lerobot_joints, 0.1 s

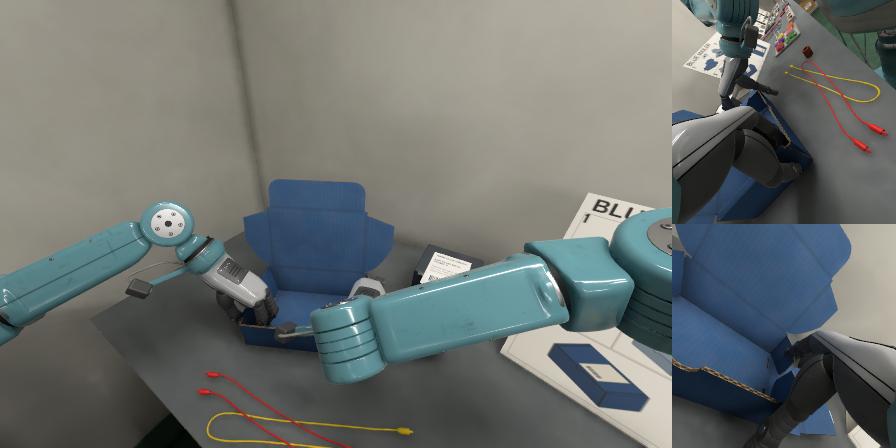R joints 112 5 -108 108 45 -96 120, 544 5 843, 25 -5 -97, 94 -22 26, 96, tips 17 -31 113, 22 105 124, 4 108 125. L joints 78 53 -59 99 103 -76 -55, 518 204 838, 6 0 -100, 6 100 0, 15, tips 16 -27 124, 21 -57 125, 4 -57 125. Torso joints 169. Base. Head 8 31. Camera 220 12 1243, 85 11 -52, 13 -99 0
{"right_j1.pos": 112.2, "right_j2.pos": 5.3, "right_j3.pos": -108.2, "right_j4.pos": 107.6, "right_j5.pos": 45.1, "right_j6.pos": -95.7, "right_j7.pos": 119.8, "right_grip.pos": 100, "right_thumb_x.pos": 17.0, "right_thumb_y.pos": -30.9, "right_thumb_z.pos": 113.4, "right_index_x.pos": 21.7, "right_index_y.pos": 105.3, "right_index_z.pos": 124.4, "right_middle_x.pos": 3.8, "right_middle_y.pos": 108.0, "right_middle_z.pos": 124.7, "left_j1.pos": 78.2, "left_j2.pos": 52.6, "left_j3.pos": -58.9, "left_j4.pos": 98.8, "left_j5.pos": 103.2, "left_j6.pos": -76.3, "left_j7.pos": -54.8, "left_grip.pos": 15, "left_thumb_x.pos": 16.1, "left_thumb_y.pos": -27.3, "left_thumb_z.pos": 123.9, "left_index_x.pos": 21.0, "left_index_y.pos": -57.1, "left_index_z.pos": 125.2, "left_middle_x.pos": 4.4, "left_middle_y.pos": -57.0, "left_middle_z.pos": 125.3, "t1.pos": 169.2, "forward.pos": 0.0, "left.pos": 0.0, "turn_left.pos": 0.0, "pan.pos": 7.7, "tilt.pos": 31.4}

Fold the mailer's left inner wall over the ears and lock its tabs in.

{"right_j1.pos": 111.7, "right_j2.pos": 3.9, "right_j3.pos": -107.7, "right_j4.pos": 107.5, "right_j5.pos": 46.5, "right_j6.pos": -99.3, "right_j7.pos": 122.1, "right_grip.pos": 100, "right_thumb_x.pos": 8.0, "right_thumb_y.pos": -31.9, "right_thumb_z.pos": 112.4, "right_index_x.pos": 20.7, "right_index_y.pos": 112.3, "right_index_z.pos": 121.4, "right_middle_x.pos": 5.8, "right_middle_y.pos": 105.0, "right_middle_z.pos": 124.7, "left_j1.pos": 78.2, "left_j2.pos": 52.5, "left_j3.pos": -58.9, "left_j4.pos": 98.8, "left_j5.pos": 103.2, "left_j6.pos": -76.3, "left_j7.pos": -54.9, "left_grip.pos": 0, "left_thumb_x.pos": 15.9, "left_thumb_y.pos": -31.6, "left_thumb_z.pos": 122.9, "left_index_x.pos": 20.6, "left_index_y.pos": -53.3, "left_index_z.pos": 123.7, "left_middle_x.pos": 4.7, "left_middle_y.pos": -56.7, "left_middle_z.pos": 125.5, "t1.pos": 169.3, "forward.pos": 0.0, "left.pos": 0.0, "turn_left.pos": 0.0, "pan.pos": 7.7, "tilt.pos": 31.4}
